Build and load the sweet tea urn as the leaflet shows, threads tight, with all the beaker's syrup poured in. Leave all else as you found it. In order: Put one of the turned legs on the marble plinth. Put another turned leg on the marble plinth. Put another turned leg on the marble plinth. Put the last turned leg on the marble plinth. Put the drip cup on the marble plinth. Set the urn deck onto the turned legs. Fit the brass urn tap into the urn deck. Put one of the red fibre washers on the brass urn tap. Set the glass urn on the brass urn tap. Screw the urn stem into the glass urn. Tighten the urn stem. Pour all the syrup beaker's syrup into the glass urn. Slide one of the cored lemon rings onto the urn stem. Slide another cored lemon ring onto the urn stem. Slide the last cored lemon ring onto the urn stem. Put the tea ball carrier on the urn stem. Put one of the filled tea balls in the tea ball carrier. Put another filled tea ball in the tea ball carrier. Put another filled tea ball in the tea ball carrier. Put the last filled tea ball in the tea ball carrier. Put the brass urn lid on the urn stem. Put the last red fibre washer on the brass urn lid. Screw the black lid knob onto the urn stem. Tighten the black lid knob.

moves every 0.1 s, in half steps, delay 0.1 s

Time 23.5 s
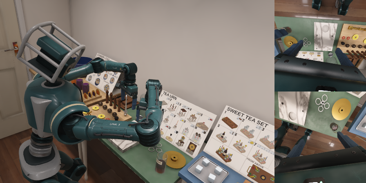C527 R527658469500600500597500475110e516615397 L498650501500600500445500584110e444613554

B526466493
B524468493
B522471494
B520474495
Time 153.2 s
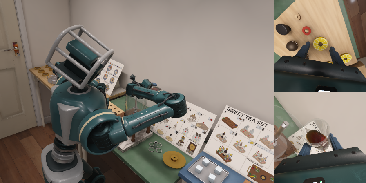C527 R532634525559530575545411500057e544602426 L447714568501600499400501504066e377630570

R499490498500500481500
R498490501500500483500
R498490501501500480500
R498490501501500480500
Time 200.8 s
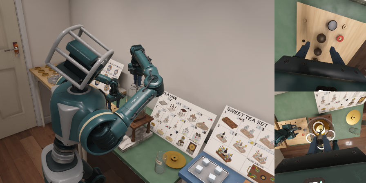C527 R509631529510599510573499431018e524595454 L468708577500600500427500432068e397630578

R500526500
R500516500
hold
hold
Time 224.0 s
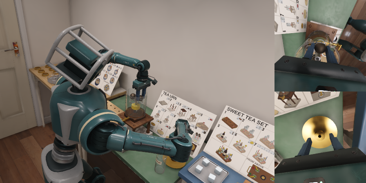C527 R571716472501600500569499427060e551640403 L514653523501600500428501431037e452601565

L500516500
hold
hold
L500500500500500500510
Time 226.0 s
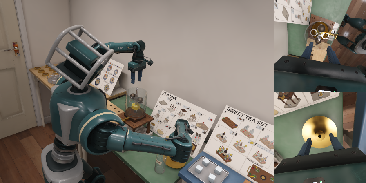C527 R571716472501600500569499427060e551640403 L502630532501600500432501426047e438594568

L438572546499488503500
L439570548499488503500
L439570550500488500500
L441570549500488500500
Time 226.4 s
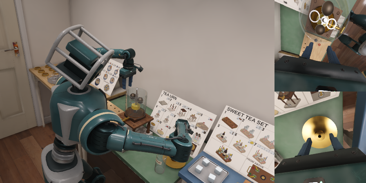C527 R571716472501600500569499427060e551640403 L490643541501600500438500421047e427602575

L442572551501488502500
L445570554500490500500e422544509
L448572557500490500500e420540503
L448570557500488500500
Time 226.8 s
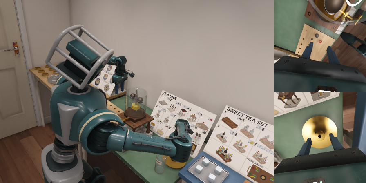C527 R571716472501600500569499427060e551640403 L478658553501600500445500416047e410612578

L451570558501488502500
L454572561500488500500
L457572564500488500500
L458570566500488500500
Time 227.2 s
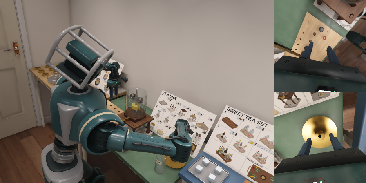C527 R571716472501600500569499427060e551640403 L468674566501600500453500412047e395621577

L461570567500488500500
L461570567500488500500
L461570567501488502500
L462570567503490501500
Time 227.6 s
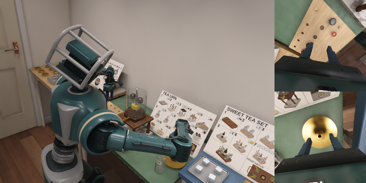C527 R571716472501600500569499427060e551640403 L458691582500600499462499407047e384628574

L464568564502490499500
L463566562500488500500
L470554553500490500500
L478540540502494499500
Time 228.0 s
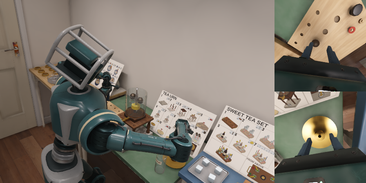C527 R571716472501600500569499427060e551640403 L452704594500600499469499405047e382629573

L489520521502496499500
hold
L500500500
hold
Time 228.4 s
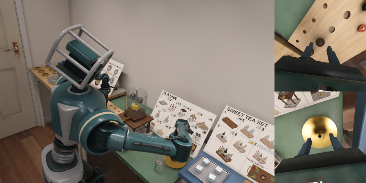C527 R571716472501600500569499427060e551640403 L449708598500600500471500404047e382629573

L500504500500500500503
L500526500
L500548500
L500552500
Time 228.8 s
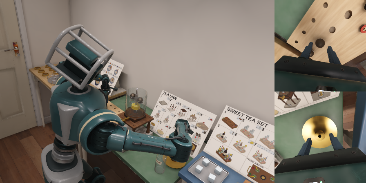C527 R571716472501600500569499427060e551640403 L449713598500600500471500404050e384630574

L500542500
L500524500502500499500
hold
hold
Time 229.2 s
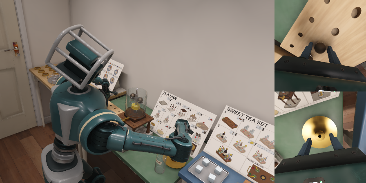C527 R571716472501600500569499427060e551640403 L450719598500600500471500404050e386631574

hold
L500498500500500500497
hold
L500500500499500498497
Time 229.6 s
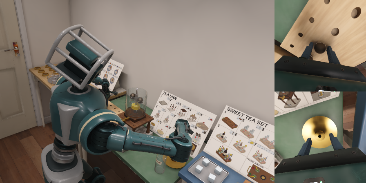C527 R571716472501600500569499427060e551640403 L450719598500600500471500404047e386630574

hold
L498500501500500500497
hold
L500500500500500500497
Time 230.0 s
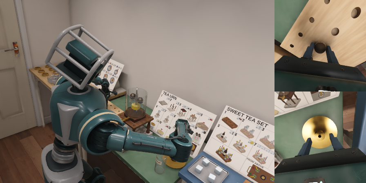C527 R571716472501600500569499427060e551640403 L449719598501600500471500404041e386630574

hold
L500500500500500500497
hold
L500498500
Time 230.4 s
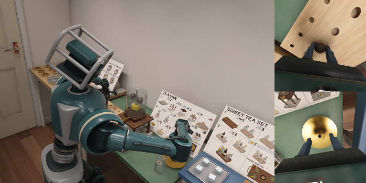C527 R571716472501600500569499427060e551640403 L449719598501600500471501404037e386630574

L500486500
L500470500
L502448499
L502430499
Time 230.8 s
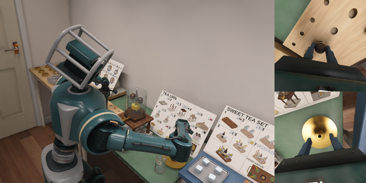C527 R571716472501600500569499427060e551640403 L449712598501600500471501404037e383630573

L503412497
L504398494
L505392492500496500500
L509392488500488500500
